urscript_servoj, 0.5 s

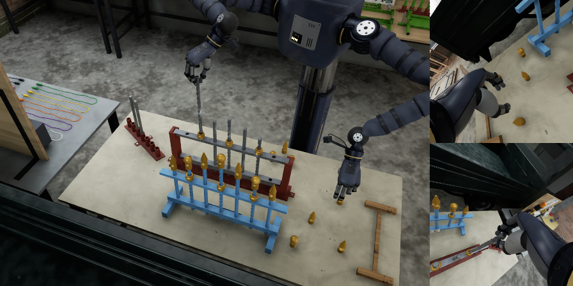R joints 109 30 -96 98 -115 92 -90, 605 -127 490, 7 -4 -100, 91 -40 8, 5, tips 15 37 124, 24 58 125, 6 56 125, -10 43 56, -22 41 51. L joints 58 81 -102 115 16 -49 99, 420 419 143, 0 0 -100, -91 -42 0, 40, tips 15 -19 124, 24 -74 125, 6 -74 126, -10 -40 66, -21 -39 59. Torso joints 850. Base. Camera 1343 652 1252, -51 -48 -71, -68 73 -1
servoj([1.8990, 0.5177, -1.6769, 1.7066, -2.0103, 1.5988, -1.5727]) # right
rq_move(243) # right
set_thumb([0.015, 0.037, 0.124]) # right
set_index([0.024, 0.058, 0.125]) # right
set_middle([0.006, 0.056, 0.125]) # right
set_ring([-0.010, 0.043, 0.056]) # right
set_little([-0.022, 0.041, 0.051]) # right
servoj([1.0184, 1.4076, -1.7887, 2.0064, 0.2752, -0.8615, 1.7254]) # left
rq_move(148) # left
set_thumb([0.015, -0.019, 0.124]) # left
set_index([0.024, -0.074, 0.125]) # left
set_middle([0.006, -0.074, 0.126]) # left
set_ring([-0.010, -0.040, 0.066]) # left
set_little([-0.021, -0.039, 0.059]) # left
set_torso([0.850])
set_base([0.000, 0.000, 0.0000])

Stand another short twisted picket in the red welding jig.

servoj([1.8858, 0.5193, -1.6848, 1.7158, -2.0235, 1.5911, -1.5593]) # right
rq_move(255) # right
set_thumb([0.017, 0.049, 0.120]) # right
set_index([0.023, 0.051, 0.123]) # right
set_middle([0.006, 0.052, 0.123]) # right
set_little([-0.021, 0.041, 0.052]) # right
servoj([1.0177, 1.4087, -1.7889, 2.0069, 0.2737, -0.8606, 1.7265]) # left
set_middle([0.006, -0.074, 0.125]) # left
set_base([0.000, 0.000, 0.0004])
